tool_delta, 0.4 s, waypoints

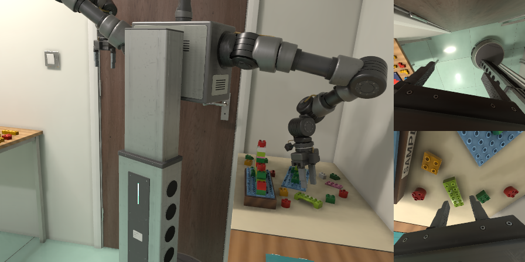R 438 426 1013, 20 96 -20, 79 -3 61, 47. L -464 70 1541, 0 100 0, 84 0 -55, 110. Base. Camera 496, 1 24 97, 100 -6 0

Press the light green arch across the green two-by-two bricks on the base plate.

R490489510502497493500 L500500500 B500500500
